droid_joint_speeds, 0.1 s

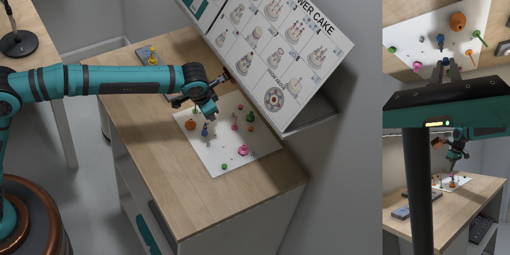R joints 17 15 84 6 61 -16, 850 -225 97, 34 -1 -94, 5 100 1, 17. Camera 226 -1099 1415, 33 52 -79, 87 -48 4

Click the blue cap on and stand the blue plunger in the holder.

[0.01, -0.03, 0.06, 0.01, -0.04, -0.02, 1.00]
